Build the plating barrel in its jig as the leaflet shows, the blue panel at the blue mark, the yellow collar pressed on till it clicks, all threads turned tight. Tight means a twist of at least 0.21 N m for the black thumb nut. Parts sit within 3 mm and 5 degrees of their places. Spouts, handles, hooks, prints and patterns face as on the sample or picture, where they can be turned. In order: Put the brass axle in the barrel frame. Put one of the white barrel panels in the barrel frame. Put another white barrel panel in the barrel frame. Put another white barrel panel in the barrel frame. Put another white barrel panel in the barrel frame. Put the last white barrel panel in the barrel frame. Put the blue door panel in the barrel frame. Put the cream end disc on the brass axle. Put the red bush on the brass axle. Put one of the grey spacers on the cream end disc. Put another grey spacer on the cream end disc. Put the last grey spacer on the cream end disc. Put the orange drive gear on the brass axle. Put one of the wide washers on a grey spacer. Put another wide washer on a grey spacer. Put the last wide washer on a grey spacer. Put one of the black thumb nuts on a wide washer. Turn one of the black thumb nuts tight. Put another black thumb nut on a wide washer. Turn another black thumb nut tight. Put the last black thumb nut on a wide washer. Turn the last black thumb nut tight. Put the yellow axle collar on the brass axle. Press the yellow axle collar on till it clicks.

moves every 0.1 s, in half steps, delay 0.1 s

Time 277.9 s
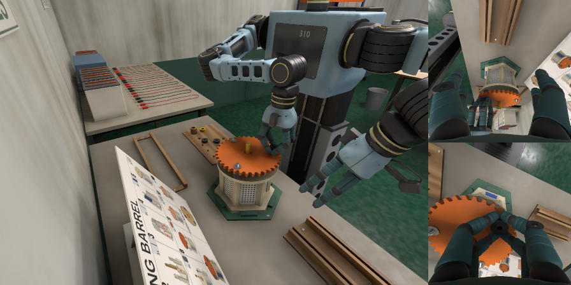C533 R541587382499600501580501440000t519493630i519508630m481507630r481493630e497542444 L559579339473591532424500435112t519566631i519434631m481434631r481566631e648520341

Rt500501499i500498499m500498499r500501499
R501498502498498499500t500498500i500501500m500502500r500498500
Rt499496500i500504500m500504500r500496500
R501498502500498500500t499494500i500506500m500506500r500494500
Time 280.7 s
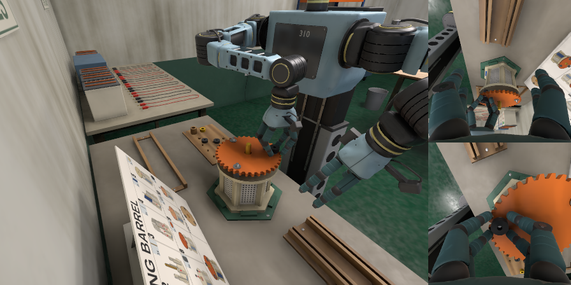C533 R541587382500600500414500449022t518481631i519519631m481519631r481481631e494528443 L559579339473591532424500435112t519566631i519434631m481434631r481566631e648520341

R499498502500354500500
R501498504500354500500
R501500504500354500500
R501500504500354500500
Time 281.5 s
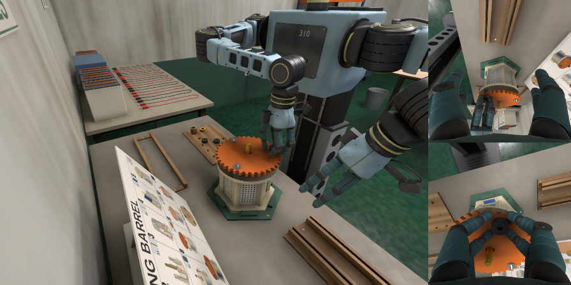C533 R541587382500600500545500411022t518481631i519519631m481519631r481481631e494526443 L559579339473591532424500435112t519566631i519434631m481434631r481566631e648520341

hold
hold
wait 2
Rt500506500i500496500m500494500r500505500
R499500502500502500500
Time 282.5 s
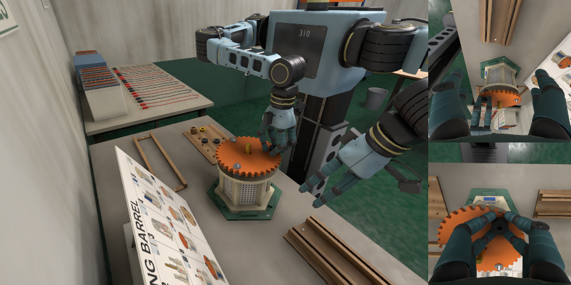C533 R541587382500600501552500415010t518488632i519514631m481512632r481487631e494526443 L559579339473591532424500435112t519566631i519434631m481434631r481566631e648520341

R501500502498508501500t500502499i500499500m500497499r500501500
R501500502498520499500t500510496i500489496m500487494r500511495
R501500502498558499500t500516492i500481490m500478488r500519490
R499498502500600500500
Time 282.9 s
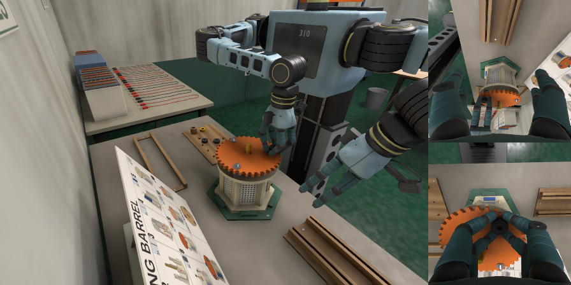C533 R541587382500600500546500411004t519490631i519510630m481509631r481491630e494526443 L559579339473591532424500435112t519566631i519434631m481434631r481566631e648520341

R499498502500632500500t500512495i500486493m500484492r500514493
R499496502498644499500t499507497i500490495m500488494r500511495
R499496502498648499500r500510495
R499496502498650499500t499506498i500492497m500490496r500509496
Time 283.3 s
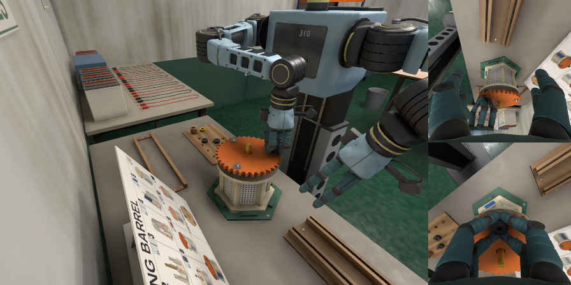C533 R541587382500600500476500403000t519494629i519507629m481505629r481493629e494527443 L559579339473591532424500435112t519566631i519434631m481434631r481566631e648520341

R499496502498650499500t499505498i500493497m500491496r500508496
R501498502498650499500t499504498i500494497m500492496r500507497
R501498502498650499500t499503499i500496498m500494497r500505498
R501498502498650499500t500502499i500498499m500496498r500504498e502518501
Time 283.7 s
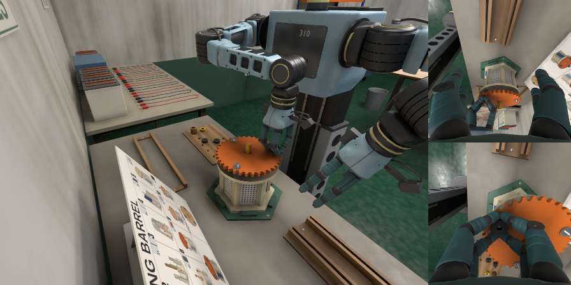C533 R541587382500600500411500454000t519494630i519508629m481506630r481493629e495528443 L559579339473591532424500435112t519566631i519434631m481434631r481566631e648520341

R499498502498650499500r500503499
R499498502498650499500t500502500i500499500m500497499r500502499
R499498502498650499500
R499498502498650499500
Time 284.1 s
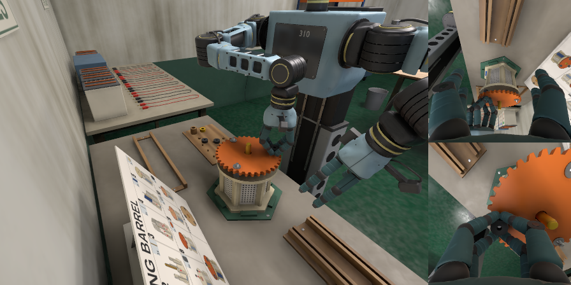C533 R541587382500600500407500537000t519493630i519508630m481506630r481492630e495530443 L559579339473591532424500435112t519566631i519434631m481434631r481566631e648520341

R499498502500650500500t499501499m500498499r500502500
R499498502500652500500t499500499i500501500m500498499r500501500
R500498500500652500500m500499500r500499501
R499498502498652499500t500503499i500504501m500497499r500496501
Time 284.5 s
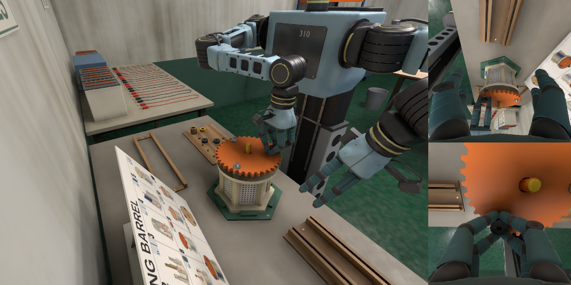C533 R541587382500600500467500594000t519491631i519506629m481508631r481496629e495532443 L559579339473591532424500435112t519566631i519434631m481434631r481566631e648520341

R499498502498650499500t500504499m500496499r500495502
R499498502498652499500t500505499i500502501m500493498r500496501
R499498502500652500500t500501500m500497499r500499500
R499500502500652500500m500499499r500499500e506524502
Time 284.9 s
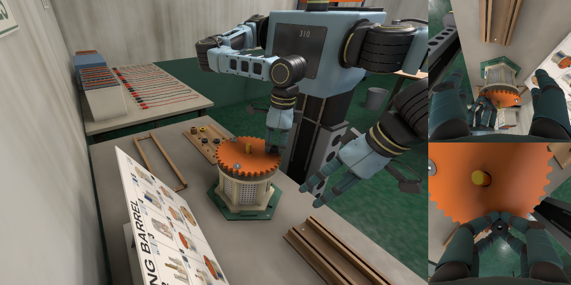C533 R541587382500600500550500587000t519493630i519509630m481507631r481494630e495534443 L559579339473591532424500435112t519566631i519434631m481434631r481566631e648520341

R499500502498650499500t499499500i500501500
R499500504498642499500t499502500i500503502m500496499r500496502
R499500504498602499500i500505502r500495502
R499500504500558500500t500503499m500496499
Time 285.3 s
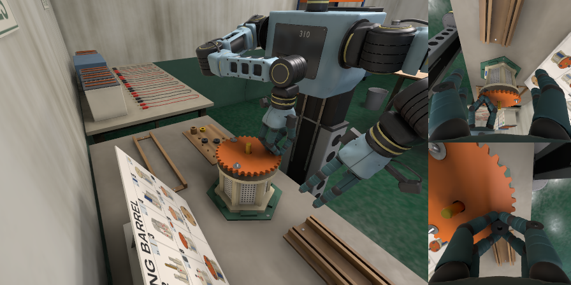C533 R541587382500600500598500522000t518490632i519506629m481511632r481496629e496538444 L559579339473591532424500435112t519566631i519434631m481434631r481566631e648520341

hold
hold
hold
hold
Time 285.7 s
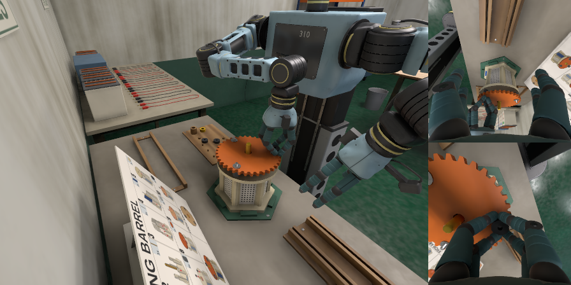C533 R541587382500600500600500507000t519490631i519505629m481512632r481497628e496538444 L559579339473591532424500435112t519566631i519434631m481434631r481566631e648520341

R501500504500504500500t500501499i500503501m500497499r500497501
Rt500499500i500499500m500499500r500501500
Rt500498500i500502500m500502500r500498500
Rt500496500i500505500m500505500r500495500
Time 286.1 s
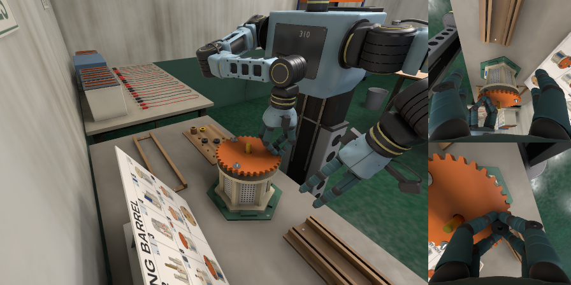C533 R541587382500600500600500506000t519489631i519505629m481512632r481497628e496538444 L559579339473591532424500435112t519566631i519434631m481434631r481566631e648520341

Rt500490500i500513501m500510500r500487501
Rt500489500i500517502m500511500r500483503
Rt500490500i500519503m500510500r500479504
R501496502t500493500i500521503m500508500r500480504
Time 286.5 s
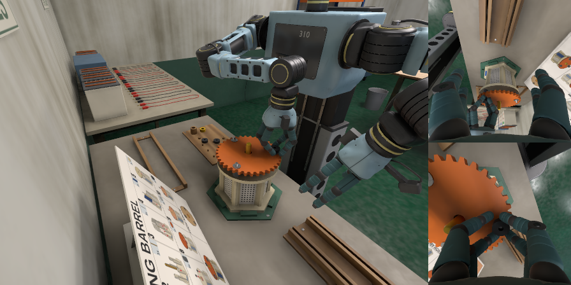C533 R541587382500600500600500505024t519478631i519519630m481522631r481481630e496538444 L559579339473591532424500435112t519566631i519434631m481434631r481566631e648520341

R501480502500498500500t499500500i500507502m500501500r500493502
R498460506500492500500t500503500i500499500m500497500r500501500
R490438524500466500500i500495500m500496500r500505500
R475430549500436500500e460448527
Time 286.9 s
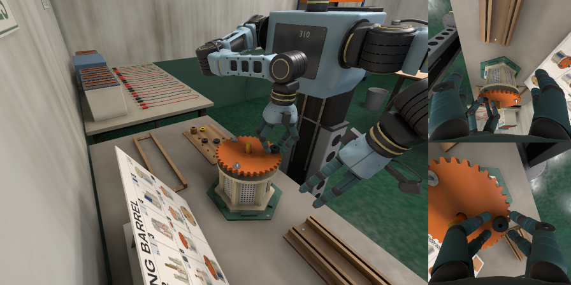C533 R541582383500600500599500511026t519480631i519522631m481521631r481478631e495536444 L559579339473591532424500435112t519566631i519434631m481434631r481566631e648520341

R459446578500406500500t500501500e438454556
R447474602502386501500e428468580
R439506616502376501500i500499500
R435526622502372501500
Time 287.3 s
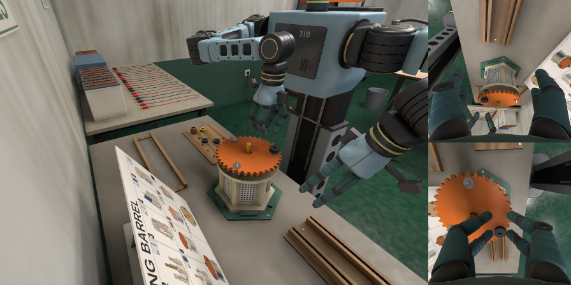C533 R531577400500600499571501570022t519481631i519519631m481519631r481481631e484530456 L559579339473591532424500435112t519566631i519434631m481434631r481566631e648520341

R435540622501372502500
R438548620503374503500
R438554620503378503500
R438558620504380501500
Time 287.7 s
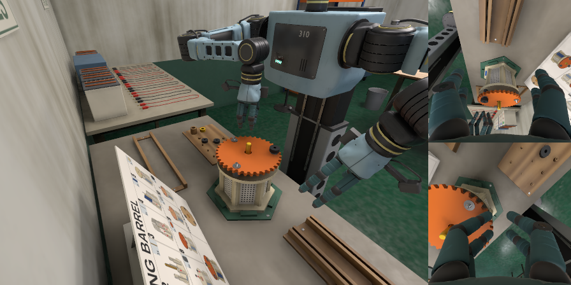C533 R522583416499600499516501599022t519481631i519519631m481519631r481481631e475532477 L559579339473591532424500435112t519566631i519434631m481434631r481566631e648520341

R438558620504382501500
R438558618502386501500e499508655
R439560616502388501500e514506652
R442564613502392501500
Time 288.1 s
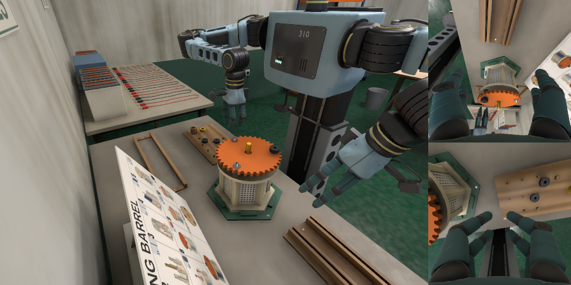C533 R512593436500600499452501588022t519481631i519519631m481519631r481481631e474533502 L559579339473591532424500435112t519566631i519434631m481434631r481566631e648520341

R443572609501394502500
R447580602501400502500
R455590587501412502500
R464596569502426501500
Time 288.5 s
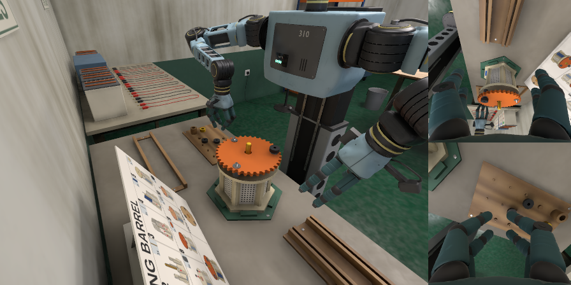C533 R502608454500600500410500543022t519481631i519519631m481519631r481481631e481533524 L559579339473591532424500435112t519566631i519434631m481434631r481566631e648520341

R478586544502448501500
R490566524500470500500
R497538510499486502500
R501518502
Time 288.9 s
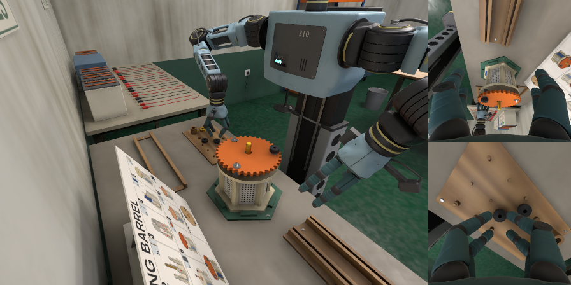C533 R500619458500600500403500526022t519481631i519519631m481519631r481481631e483535527 L559579339473591532424500435112t519566631i519434631m481434631r481566631e648520341

hold
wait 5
R500500500
hold
hold
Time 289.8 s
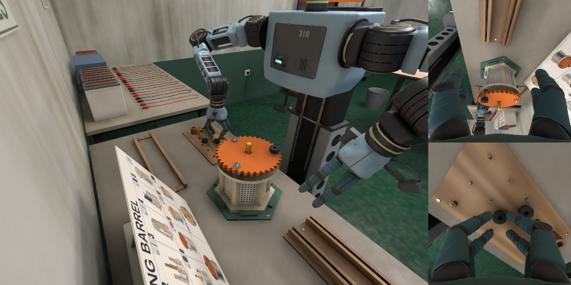C533 R500619458500600500403500525022t519481631i519519631m481519631r481481631e483536527 L559579339473591532424500435112t519566631i519434631m481434631r481566631e648520341

hold
R500512500500482500500
R500526500500466500500
R500538500500466500500
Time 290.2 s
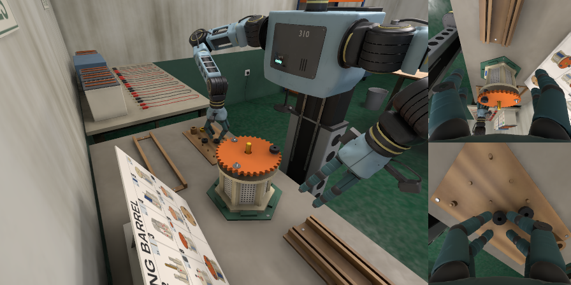C533 R500622458500600500401500515022t519481631i519519631m481519631r481481631e483536526 L559579339473591532424500435112t519566631i519434631m481434631r481566631e648520341

R499540502
R499528502
R501516502
hold
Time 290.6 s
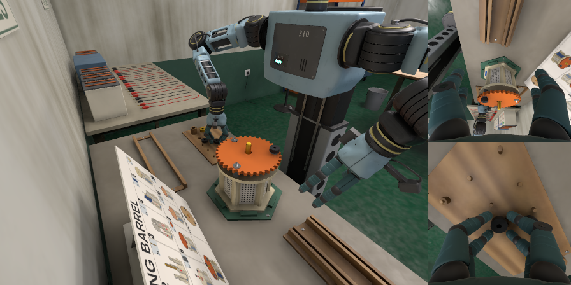C533 R500627458500600500400500509022t519481631i519519631m481519631r481481631e483538525 L559579339473591532424500435112t519566631i519434631m481434631r481566631e648520341

hold
hold
Rt500505500i500496500m500495500r500506500
hold
Rt500505500i500496500m500495500r500506500
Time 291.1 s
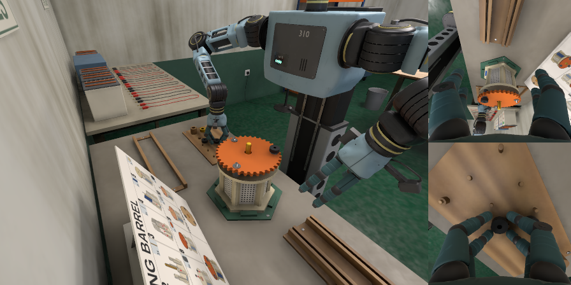C533 R500627458500600500400500509018t519483631i519518631m481517631r481483631e483538525 L559579339473591532424500435112t519566631i519434631m481434631r481566631e648520341

Rt500505500i500496500m500495500r500506500
Rt500505500i500496500m500495500
Ri500496500
Rt500504498i500495498m500494498r500507497
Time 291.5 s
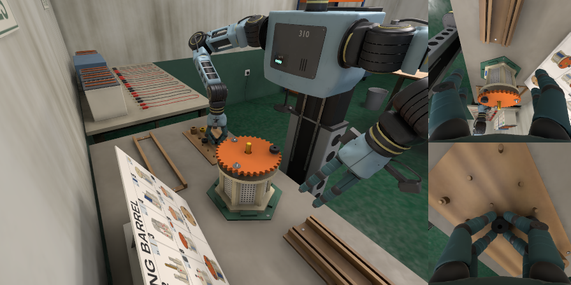C533 R500627458500600500400500509007t519489631i519513631m481511631r481490631e483538525 L559579339473591532424500435112t519566631i519434631m481434631r481566631e648520341

R499496502t500510495i500484493m500484493r500517492
R499480502500498500500t500511495i500484493m500483492r500517492
R500458500500496500500i500485493
R503428490500488500500i500489495m500490495r500510495e494468507
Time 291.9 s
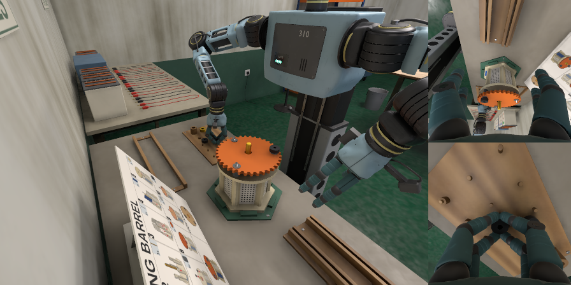C533 R499625458500600500400500509000t519495629i519506629m481504628r481497629e483537525 L559579339473591532424500435112t519566631i519434631m481434631r481566631e648520341

R506402477500478500500t499504499i500492497m500493497r500507497e489464495
R510388453500466500500t499502500i500494498m500496499r500505498e476460467
R514388431500458500500i500495498r500504498
R514396413500452500500t499502499i500495498m500497498r500503498
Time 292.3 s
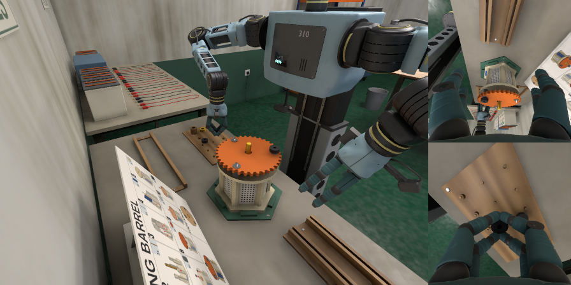C533 R501607451500600500400500492000t520494630i519507630m481505629r481496629e480531522 L559579339473591532424500435112t519566631i519434631m481434631r481566631e648520341

R516404399500448500500t499502500i500496499m500497499r500503499
R518412389500444500500t499501499i500498499m500499499r500501499
R520420383500442500500t499500500i500499500m500501500r500501500
R523428380500440500500r500499500
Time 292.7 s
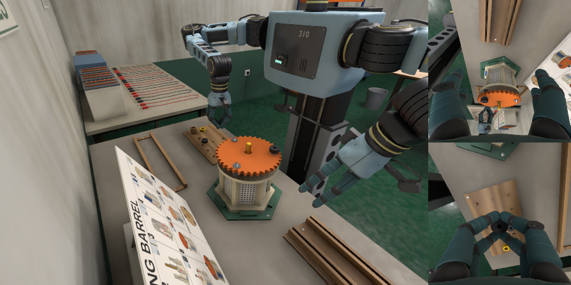C533 R502594436500600500406500466000t519493630i519508630m481505629r481495630e473526503 L559579339473591532424500435112t519566631i519434631m481434631r481566631e648520341

R521434377500440500500t499499500i500499500m500501501
R522438376500440500500i500499500m500501501r500498500
R522442374498440499500i500501500m500502501
R522444374498440499500r500498501
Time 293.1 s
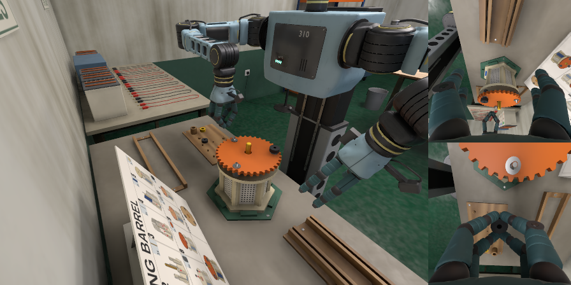C533 R506583415500600501423501436000t519492630i519508630m481506630r481494630e473522481 L559579339473591532424500435112t519566631i519434631m481434631r481566631e648520341

R521448371498440499500i500500499m500501501r500499501
R521452371498440499500t499501500i500498499m500499500r500501500
R519458369498440501500t499502500i500497499r500502499
R520470367498438501500m500499499
